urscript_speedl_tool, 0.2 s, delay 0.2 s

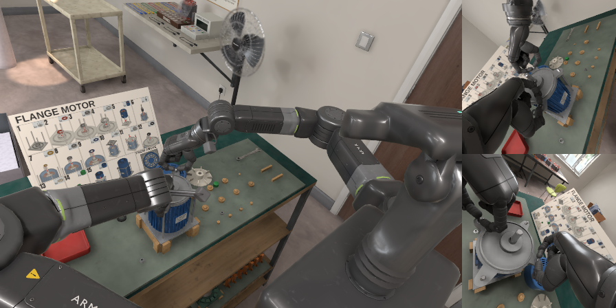R -59 621 661, 0 100 -1, -100 0 2, 0, tips 17 35 106, 21 55 108, 7 46 63, -10 43 56, -22 41 51. L -71 621 519, 0 100 7, 6 7 -100, 0, tips 15 -35 106, 23 -54 108, 6 -45 63, -10 -42 56, -22 -42 51. Base. Camera 1664, 11 62 77, 99 -17 0

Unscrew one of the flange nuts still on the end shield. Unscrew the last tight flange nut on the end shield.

speedl(in_tool([0.006, 0.004, 0.000, -0.10, 0.02, -1.52]), a=5) # right
rq_move(255) # right
set_thumb([0.000, 0.000, 0.000]) # right
set_index([0.000, 0.000, 0.000]) # right
set_middle([0.000, 0.000, 0.000]) # right
set_ring([0.000, 0.000, 0.000]) # right
set_little([0.000, 0.000, 0.000]) # right
speedl(in_tool([-0.004, 0.003, -0.002, -0.04, -0.08, -1.51]), a=5) # left
rq_move(255) # left
set_thumb([0.000, 0.000, 0.000]) # left
set_index([0.000, 0.000, 0.000]) # left
set_middle([0.000, 0.000, 0.000]) # left
set_ring([0.000, 0.000, 0.000]) # left
set_little([0.000, 0.000, 0.000]) # left
set_base([0.000, 0.000, 0.00])
